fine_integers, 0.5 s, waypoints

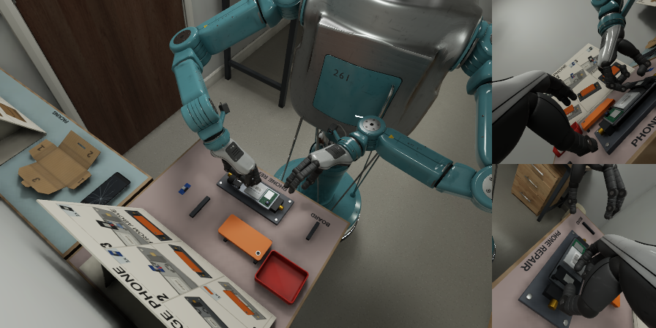R 459 -169 33, 0 0 -100, 14 99 0, 14, tips 17 26 106, 17 68 107, 6 44 74. L 431 -22 81, 61 -30 -73, -66 32 -68, 72, tips 15 -3 124, 21 -90 125, 4 -90 126. Base. Camera 858 45 739, -52 -26 -81, -48 88 2
45862,-16916,3291,-2177,-31299,9,1442,1674,2628,10648,1728,6784,10744,620,4355,7405,43085,-2229,8060,-13899,22068,-8708,7224,1517,-308,12439,2106,-9019,12545,396,-9046,12550,0,0,0

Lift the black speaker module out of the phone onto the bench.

45914,-16851,1934,-2187,-31309,-115,1432,1725,2765,10653,1674,6759,10760,616,4362,7347,43122,-2242,8058,-13902,22071,-8699,7245,1524,-319,12441,2102,-9037,12543,400,-9064,12552,-8,-13,-1
